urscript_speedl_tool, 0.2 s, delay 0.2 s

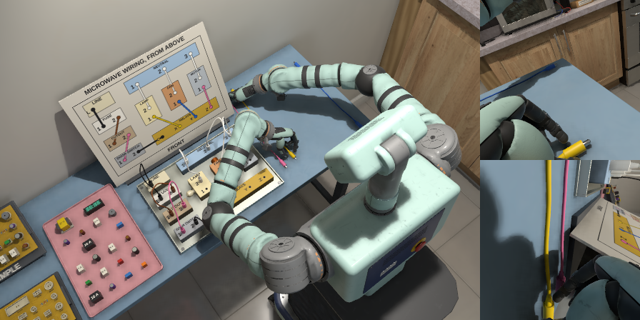R -97 1276 955, -45 65 62, -81 0 -59, 13, tips 12 22 105, 12 57 106, 5 37 62. L 82 1269 708, 26 90 -34, -80 0 -60, 12, tips 13 -22 104, 13 -56 105, 5 -37 62. Base. Camera 1289, -6 88 47, 100 6 0

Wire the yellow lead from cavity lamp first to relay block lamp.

speedl(in_tool([0.000, 0.000, 0.000, 0.00, 0.00, 0.00]), a=5) # right
rq_move(214) # right
set_thumb([0.000, 0.000, 0.000]) # right
set_index([0.000, 0.000, 0.000]) # right
set_middle([0.000, 0.000, 0.000]) # right
speedl(in_tool([0.000, 0.000, 0.000, 0.00, 0.00, 0.00]), a=5) # left
rq_move(217) # left
set_thumb([0.000, 0.000, 0.000]) # left
set_index([0.000, 0.000, 0.000]) # left
set_middle([0.000, 0.000, 0.000]) # left
set_base([0.000, 0.000, 0.00])
